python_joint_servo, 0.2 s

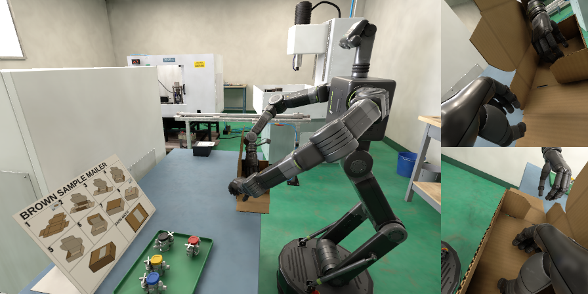R joints 74 21 -115 73 136 -36 -58, 409 2 819, -26 7 -96, 12 99 4, 64, tips 18 11 125, 21 90 126, 4 89 125, -11 89 121, -27 93 108. L joints 76 56 -120 81 5 29 67, 469 250 852, 11 -33 -94, -52 79 -34, 24, tips 15 -27 124, 21 -66 125, 4 -66 125, -12 -66 121, -27 -69 110. Torso joints 377. Base. Camera 385 1133 1409, 18 -92 -34, -98 -19 -2
right.servo_j([1.297, 0.358, -2.008, 1.272, 2.367, -0.626, -1.019])
right.gripper.move(0.064)
right.move_thumb(0.018, 0.011, 0.125)
right.move_index(0.021, 0.090, 0.126)
right.move_middle(0.004, 0.089, 0.125)
right.move_ring(-0.011, 0.089, 0.121)
right.move_little(-0.027, 0.093, 0.108)
left.servo_j([1.328, 0.986, -2.092, 1.406, 0.096, 0.502, 1.165])
left.gripper.move(0.024)
left.move_thumb(0.015, -0.027, 0.124)
left.move_index(0.021, -0.066, 0.125)
left.move_middle(0.004, -0.066, 0.125)
left.move_ring(-0.012, -0.066, 0.121)
left.move_little(-0.027, -0.069, 0.110)
torso.move(0.377)
base.move(0.000, 0.000, 0.000)

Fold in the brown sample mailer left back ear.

right.servo_j([1.276, 0.353, -2.010, 1.248, 2.368, -0.640, -1.033])
right.gripper.move(0.071)
right.move_thumb(0.015, 0.004, 0.124)
right.move_index(0.021, 0.089, 0.126)
right.move_ring(-0.012, 0.092, 0.121)
right.move_little(-0.027, 0.092, 0.109)
left.servo_j([1.298, 0.865, -2.083, 1.176, 0.095, 0.684, 1.153])
left.gripper.move(0.018)
left.move_thumb(0.015, -0.033, 0.123)
left.move_index(0.021, -0.063, 0.124)
left.move_middle(0.004, -0.064, 0.124)
left.move_ring(-0.012, -0.065, 0.121)
left.move_little(-0.027, -0.067, 0.110)
